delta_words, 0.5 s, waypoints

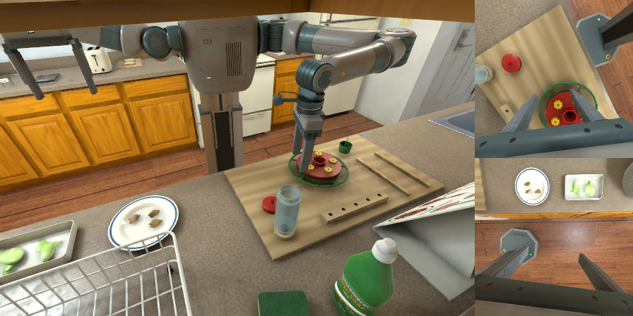R -488 203 614, 0 100 0, -98 0 -22, 128. L 184 423 563, 0 100 0, -2 0 100, 82. Base. Camera 519, -2 59 81, 100 3 0

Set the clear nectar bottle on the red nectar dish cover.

R right 0 tipaway 0 L left 47 up 4 near 78 ccw 37 B500500500
